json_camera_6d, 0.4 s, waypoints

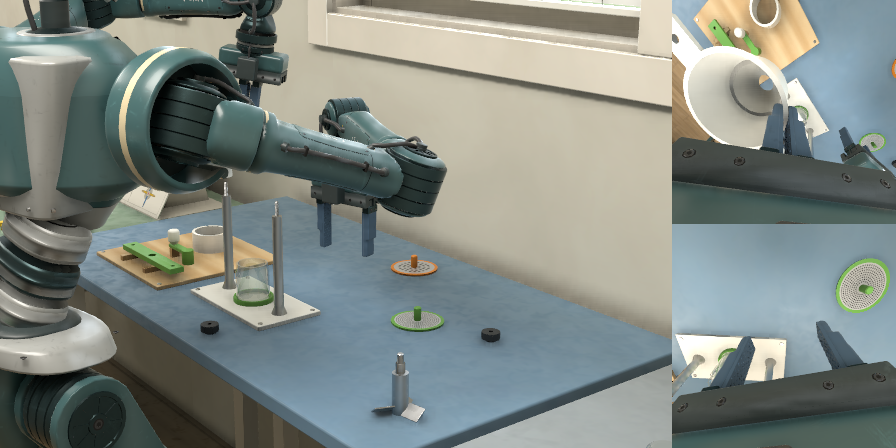R 17 32 1826, 1 96 29, 79 17 -59, 75. L -154 -179 1923, -14 94 32, 97 20 -15, 4. Base. Camera 658, -1 -96 -28
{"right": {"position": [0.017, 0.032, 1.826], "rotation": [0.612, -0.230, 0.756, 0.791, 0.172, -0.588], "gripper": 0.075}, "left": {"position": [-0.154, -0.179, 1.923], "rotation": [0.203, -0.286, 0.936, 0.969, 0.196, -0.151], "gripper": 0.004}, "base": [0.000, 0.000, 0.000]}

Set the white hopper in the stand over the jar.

{"right": {"position": [0.105, 0.076, 1.791], "rotation": [0.833, -0.163, 0.528, 0.553, 0.228, -0.801], "gripper": 0.075}, "left": {"position": [-0.128, -0.184, 1.820], "rotation": [0.204, -0.283, 0.937, 0.968, 0.198, -0.151], "gripper": 0.000}, "base": [0.000, 0.000, 0.000]}
